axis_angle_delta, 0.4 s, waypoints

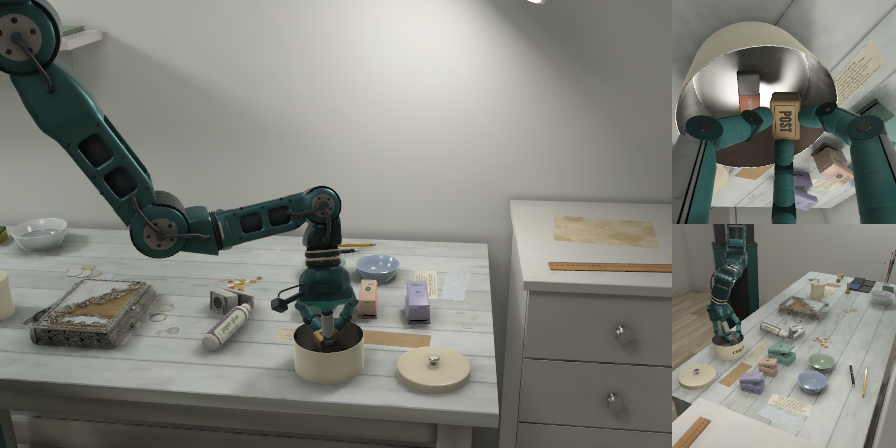R 487 -136 67, 21 25 -94, 52 79 33, 25, tips 0 -20 153, 20 11 152, -17 10 151. Camera -191 -1122 749, 54 76 -37, 81 -59 -3

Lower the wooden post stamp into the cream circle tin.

position: 0.0 0.0 -2.2; rotation: -0.99 0.17 0.00 0.5; gripper: 1.0; thumb: 0.1 1.5 -0.7; index: -1.5 -1.6 -0.9; middle: 0.8 -0.5 -0.4
